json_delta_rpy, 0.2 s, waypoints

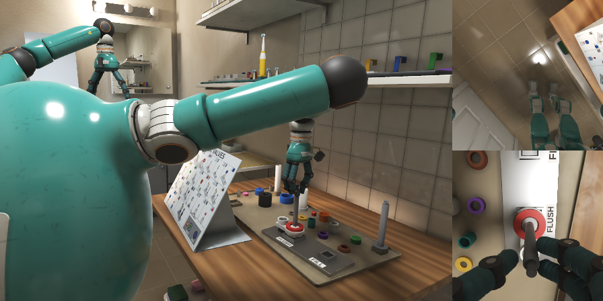R 344 -509 175, -1 -1 -100, -72 70 0, 15, tips 0 -17 146, 12 15 147, -12 16 147. L 492 193 442, 0 0 -100, 0 -100 0, 126, tips 0 75 145, 12 -74 147, -12 -74 147. Base. Camera -497 -448 463, 96 18 -21, 19 -98 1

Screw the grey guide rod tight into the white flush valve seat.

{"right": {"position": {"x": 0.9, "y": 0.9, "z": -0.1}, "rotation": {"roll": 0.1, "pitch": 0.0, "yaw": 20.5}, "thumb": {"thumb_x": 0.0, "thumb_y": 0.7, "thumb_z": 0.0}, "index": {"index_x": 0.0, "index_y": 0.1, "index_z": 0.0}, "middle": {"middle_x": 0.0, "middle_y": -0.1, "middle_z": 0.0}}}
